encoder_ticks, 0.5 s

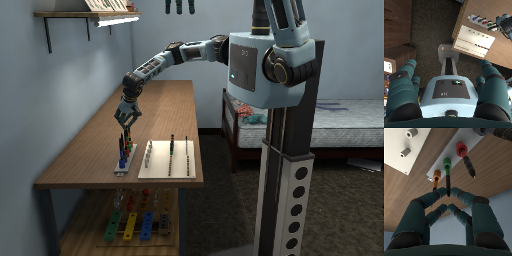R joints 77 63 -96 102 -123 82 -158, 493 -379 141, 17 -37 -91, 91 42 1, 5, tips 19 -9 131, 19 12 131, -19 7 131, -19 -9 131. L joints 162 6 -120 67 -19 107 -37, 348 17 620, 0 0 -100, 0 -100 0, 112, tips 19 66 131, 19 -66 131, -19 -66 131, -19 66 131. Torso joints 787. Base. Camera 635 983 614, -30 -89 -35, -95 32 0
2927,2763,952,3214,646,2978,247,5,19,-9,131,19,12,131,-19,7,131,-19,-9,131,3893,2111,687,2815,1831,3270,1626,112,19,66,131,19,-66,131,-19,-66,131,-19,66,131,787,0,0,2048

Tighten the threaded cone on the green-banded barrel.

2926,2759,954,3207,650,2987,265,0,19,-6,130,19,7,129,-19,2,129,-19,-4,129,3893,2111,687,2815,1831,3270,1626,112,19,66,131,19,-66,131,-19,-66,131,-19,66,131,787,0,0,2048
